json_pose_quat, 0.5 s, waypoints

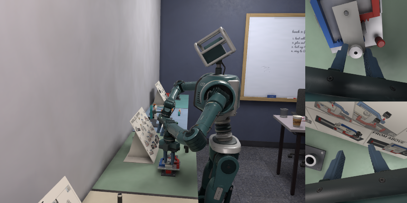R 380 -160 126, 27 7 -96, 50 -86 8, 49. L 295 202 75, 0 -1 -100, -89 45 0, 33. Base. Camera 220 1674 703, 11 -98 -19, -99 -12 1
{"right": {"position": [0.380, -0.160, 0.126], "rotation": [0.004, 0.954, 0.262, 0.142], "gripper": 0.049}, "left": {"position": [0.295, 0.202, 0.075], "rotation": [0.001, 0.525, -0.851, 0.004], "gripper": 0.033}, "base": [0.000, 0.000, 0.000]}

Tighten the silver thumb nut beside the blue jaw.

{"left": {"position": [0.296, 0.201, 0.075], "rotation": [0.000, 0.560, -0.828, 0.004], "gripper": 0.000}}
